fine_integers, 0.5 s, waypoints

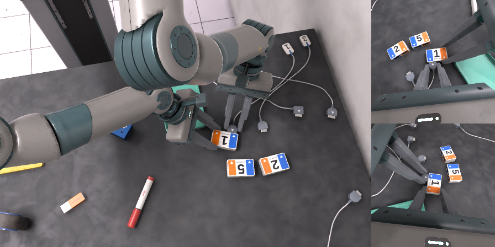R 500 216 821, 34 47 -82, 81 -58 0, 44. L 492 280 824, 41 -29 -87, -58 -81 -1, 26. Base. Camera 709 34 1698, -30 14 -94, 42 91 0
49994,21558,82075,-24524,-12579,-7803,4417,49182,28048,82399,27545,-8904,7414,2559,0,0,0

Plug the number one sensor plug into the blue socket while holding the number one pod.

49873,21669,81998,-24492,-12619,-7749,3186,48950,28261,82405,27569,-8819,7381,4059,-11,5,-1
